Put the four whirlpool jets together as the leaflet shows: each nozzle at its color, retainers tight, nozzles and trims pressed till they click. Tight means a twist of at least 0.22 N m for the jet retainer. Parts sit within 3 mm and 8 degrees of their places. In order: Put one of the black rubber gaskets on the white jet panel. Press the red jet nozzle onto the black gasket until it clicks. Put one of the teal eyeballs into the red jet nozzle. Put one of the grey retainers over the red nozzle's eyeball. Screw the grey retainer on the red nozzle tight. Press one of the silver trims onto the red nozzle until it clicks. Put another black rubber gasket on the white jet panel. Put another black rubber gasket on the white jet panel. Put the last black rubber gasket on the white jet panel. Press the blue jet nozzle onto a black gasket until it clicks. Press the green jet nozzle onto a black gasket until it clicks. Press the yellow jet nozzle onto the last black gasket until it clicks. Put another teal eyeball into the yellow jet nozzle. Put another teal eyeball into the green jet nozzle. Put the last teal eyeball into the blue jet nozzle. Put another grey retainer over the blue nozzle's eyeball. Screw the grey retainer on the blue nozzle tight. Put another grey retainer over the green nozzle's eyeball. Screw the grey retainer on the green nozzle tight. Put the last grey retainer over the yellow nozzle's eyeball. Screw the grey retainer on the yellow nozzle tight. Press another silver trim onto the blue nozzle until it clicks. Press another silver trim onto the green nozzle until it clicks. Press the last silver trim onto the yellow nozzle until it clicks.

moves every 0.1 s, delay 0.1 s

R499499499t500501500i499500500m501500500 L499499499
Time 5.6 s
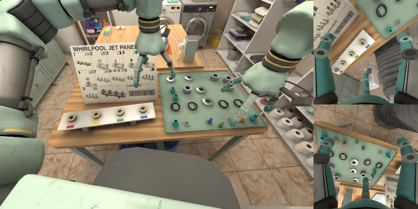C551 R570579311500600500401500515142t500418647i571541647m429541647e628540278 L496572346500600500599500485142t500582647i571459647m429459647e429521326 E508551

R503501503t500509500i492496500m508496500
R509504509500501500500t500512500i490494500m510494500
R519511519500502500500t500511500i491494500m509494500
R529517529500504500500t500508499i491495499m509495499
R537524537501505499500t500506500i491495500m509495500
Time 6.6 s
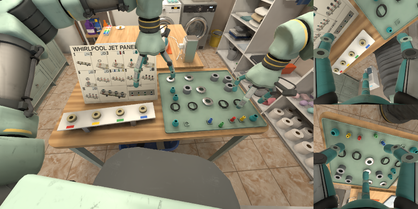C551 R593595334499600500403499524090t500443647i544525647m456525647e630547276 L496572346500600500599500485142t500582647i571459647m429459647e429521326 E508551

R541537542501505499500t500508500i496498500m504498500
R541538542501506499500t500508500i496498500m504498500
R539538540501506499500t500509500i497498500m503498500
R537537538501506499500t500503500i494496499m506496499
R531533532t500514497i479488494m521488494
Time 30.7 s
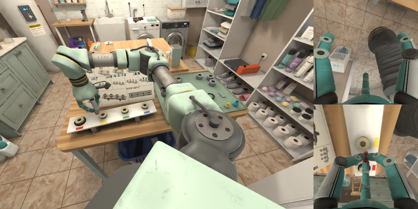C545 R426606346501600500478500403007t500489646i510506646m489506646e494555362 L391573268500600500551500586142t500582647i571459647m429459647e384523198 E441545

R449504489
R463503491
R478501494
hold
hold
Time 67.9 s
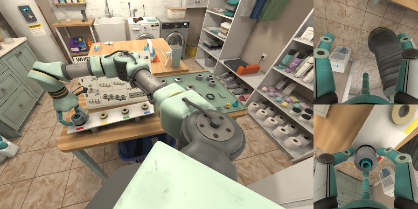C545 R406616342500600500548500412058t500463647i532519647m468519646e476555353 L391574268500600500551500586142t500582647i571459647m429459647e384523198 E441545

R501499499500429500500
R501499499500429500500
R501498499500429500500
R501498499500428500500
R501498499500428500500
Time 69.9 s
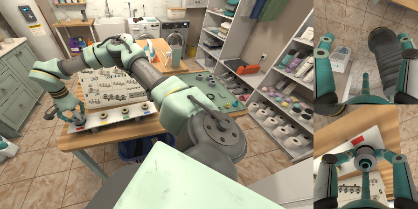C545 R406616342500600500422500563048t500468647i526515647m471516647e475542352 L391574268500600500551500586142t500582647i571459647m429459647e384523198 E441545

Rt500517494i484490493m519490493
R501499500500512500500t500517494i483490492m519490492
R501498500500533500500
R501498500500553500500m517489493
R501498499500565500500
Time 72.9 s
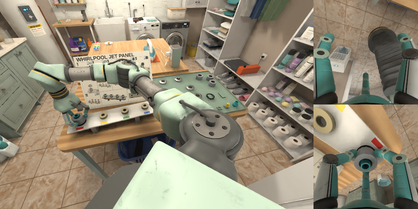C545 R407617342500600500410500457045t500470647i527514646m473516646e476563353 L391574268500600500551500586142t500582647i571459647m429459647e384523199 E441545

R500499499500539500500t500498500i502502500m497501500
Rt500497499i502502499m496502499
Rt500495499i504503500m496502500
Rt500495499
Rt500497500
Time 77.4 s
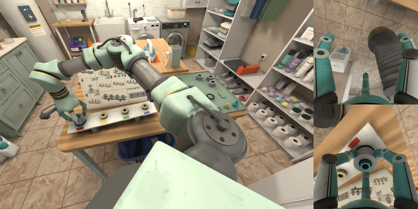C545 R407617342500600500449500586045t500469646i526514646m474516646e475543352 L391574268500600500551500586142t500582647i571459647m429459647e384523198 E441545

R501498499500567500500
R501498499500567500500e498511500
R501498499500567500500
R501498498500567500500
R501498498501567500500
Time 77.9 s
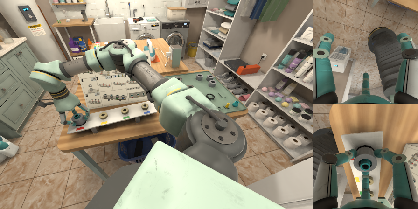C545 R407617342500600500539500592045t500469646i526514646m473516646e476546353 L391574268500600500551500586142t500582647i571459647m429459647e384523198 E441545

R500498498501567500500
R500498498500567500500
R500498498500567500500
R500498498500567500500
R500498498500567500500
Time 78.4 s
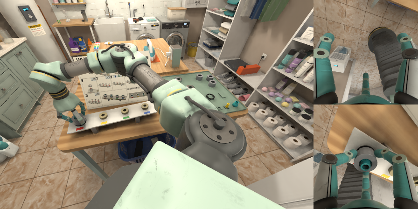C545 R407618342500600500599500514045t500470646i526515646m473516646e476549353 L391574268500600500551500586142t500582647i571459647m429459647e384523198 E441545

R500498499500567500500
R500498499500567500500m516487493e498514499 Le500501501
R500498499501567500500
R500498498501567500500
R500498499501567500500
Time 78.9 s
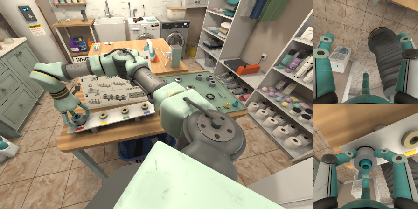C545 R407618342500600500576500435045t500470646i526515646m474516646e476553353 L391574268500600500551500586142t500582647i571459647m429459647e384523198 E441545

R500498499500560501500
R500498499500547501500
R500498499500535501500
R500498499500528500500
R500498499500525500500
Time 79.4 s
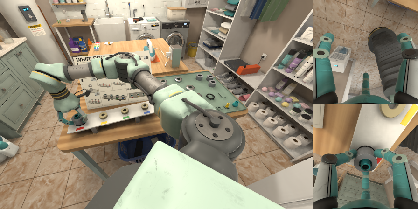C545 R407618342500600500515500401045t500470646i526515646m474516646e476557354 L391574268500600500551500586142t500582647i571459647m429459647e384523198 E441545

R499498499500524500500
R500498499501524500500
R500498499501524500500
R500498499501524500500
R500498499500524500500i481492492m515487493
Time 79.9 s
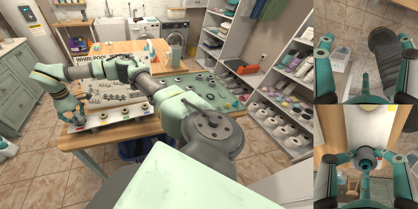C545 R407618342500600500481500402045t500470646i526514646m474516646e476558353 L391574268500600500551500586142t500582647i571459647m429459647e384523198 E441545

R500498499500524500500
R500498499500524500500
R500498499500524500500
R501498499500524500500i479494492m512485493
R501498499500522500500i478496492m511484493
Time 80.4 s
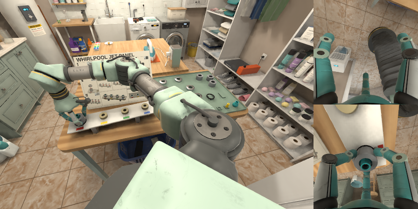C545 R407618342500600500450500413044t500470646i528512646m476517646e476560353 L391574268500600500551500586142t500582647i571459647m429459647e384523198 E441545

R501498499500517500500i477498492
R501498499500499500500i476499492m510483494
hold
Ri476500491m510482493
hold
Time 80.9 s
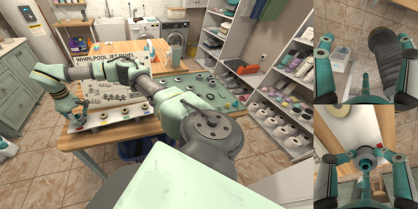C545 R407618342500600500443500418044t500470646i527512646m475516646e476561353 L391574268500600500551500586142t500582647i571459647m429459647e384523198 E441545

hold
Rt500512497i481498494m511486494
R500497499t500505499i492499498m504494498
R500496499t500499500i501500500m499500500
Rt500498500i502501500m498501500
Rt500497500i502501500m497501500
R501496499t500497500i502502500m497502500
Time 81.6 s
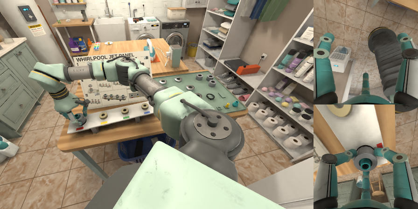C545 R407617342500600500443500418048t500468647i529513646m473517646e476560353 L391574268500600500551500586142t500582647i571459647m429459647e384523198 E441545

R501489499t500494500i505505500m494503500
R503478499t500497500i503504500m497501500
R509464502t500492500i507506500m492504500
R520457505
R537464513501499501500
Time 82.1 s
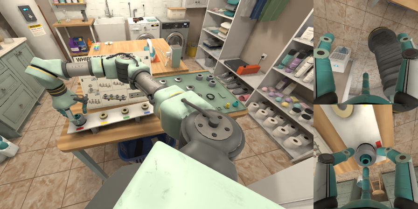C545 R407612342500600500443500418061t500461647i534518647m467519646e477557354 L391574268500600500551500586142t500582647i571459647m429459647e384523198 E441545

R553478519500498500500i502502500
R564491523500498500500
R569497524500498500500
R570500525500498500500
R570501525
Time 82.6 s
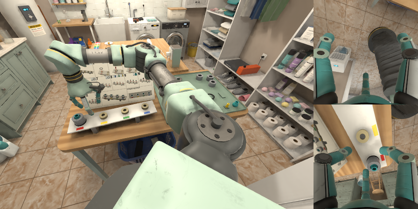C545 R430603350499600500445500417071t500457647i538522647m462522646e502552365 L391574268500600500551500586142t500582647i571459647m429459647e384523198 E441545

R569502524500498499500
R569503524500498499500
R569503524500498499500
R570504524500498499500
R570504524500498500500
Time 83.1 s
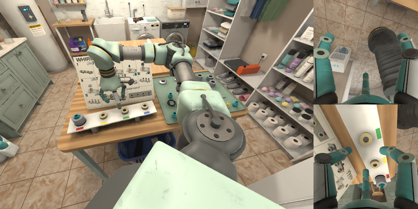C545 R455604360499600500447500415071t500457647i538522647m462522646e525553368 L391574268500600500551500586142t500582647i571459647m429459647e384523198 E441545

R570504524500498500500
R569505524500498500500
R569505524500498499500
R569506524500498499500
R569506524500498499500
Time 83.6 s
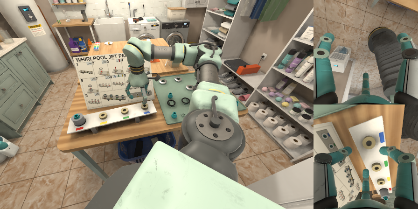C545 R483607370499600500449500414071t500457647i538522647m462522646e553553363 L391574268500600500551500586142t500582647i571459647m429459647e384523198 E441545

R569506524
R569507524500498500500
R569507524500498500500
R569507524
R569508524501498500500e537499473
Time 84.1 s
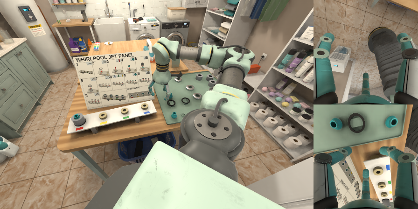C545 R510610380499600500452499412071t500457647i538522647m462522646e576552352 L391574268500600500551500586142t500582647i571459647m429459647e384523198 E441545

R569508524501498500500
R569509524
R569509524500498499500
R569510524500498499500
R568510524e513500487
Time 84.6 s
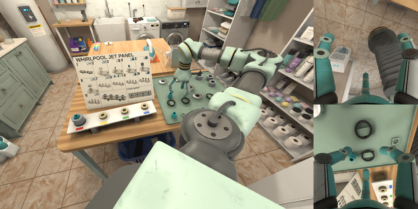C545 R538614391499600500454499411071t500456647i538522647m462522646e589550341 L390574268500600500551500586142t500582647i571459647m429459647e383523198 E441545

R566510523501498500500
R563509521
R552507517501498500500
R539505513
R523503507
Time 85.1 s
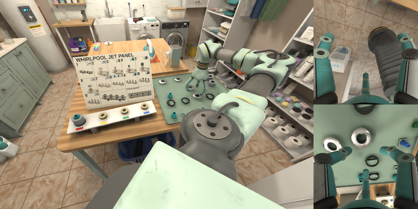C545 R564619400499600500457499410071t500456647i538522647m462522646e593550336 L390574268500600500551500586142t500582647i571459647m429459647e383523198 E441545

hold
hold
hold
hold
R499510500
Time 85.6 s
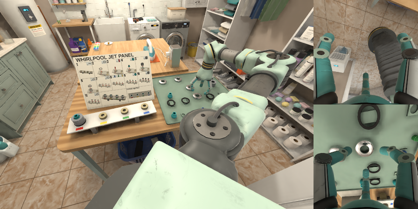C545 R570620402500600500457500410071t500456647i538522647m462522646e594550336 L390574268500600500551500586142t500582647i571459647m429459647e383523198 E441545

R499522502
R498532502500500499500
R499532501t500504500i496498500m503498500e492513508 Le500501502
R500526500t500505500m504497500
R500517499t500505500i496498500
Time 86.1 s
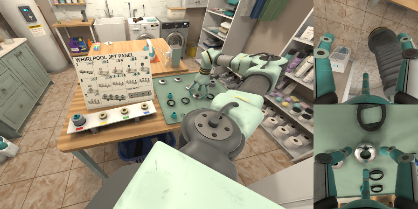C545 R569630403500600500457500410068t500458647i536521647m463522646e592553338 L390574268500600500551500586142t500582647i571459647m429459647e383523198 E441545

R500509498t500505500i496497500m504497500
R500504498t500505500i496497500m504498500
Rt500505500i496497500m504498500
R500500499t500501500i499500500m501500500
Rt500506498i492496498m507496498
Rt500513496i484491495m515491495
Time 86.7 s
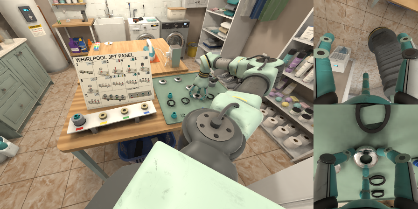C545 R569634403501600500457500410057t500464647i532518647m468519646e591555339 L390574268500600500551500586142t500582647i571459647m429459647e383524198 E441545

Rt500517494i478487491m521488492
Ri479488492
R501493499
R501483499
R494471496
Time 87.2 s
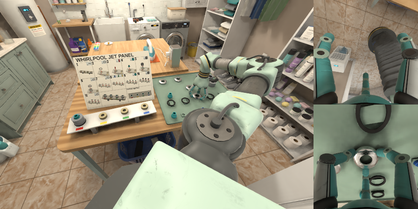C545 R569634403500600500457500410054t500466646i530518646m469518646e591555339 L390574268500600500551500586142t500582647i571459647m429459647e383524198 E441545

R482462491
R466461485
R450468479e498495502
R440476476e493500507
R434482474
